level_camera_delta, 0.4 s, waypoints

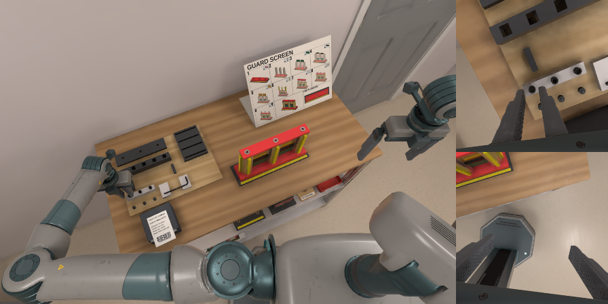R 434 706 352, 0 100 0, 100 0 -1, 128. L -433 1021 351, 0 100 0, 99 0 15, 24. Base. Camera 1084, -3 89 46, 100 3 0

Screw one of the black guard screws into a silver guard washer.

R500500500 L499521502 B500500500
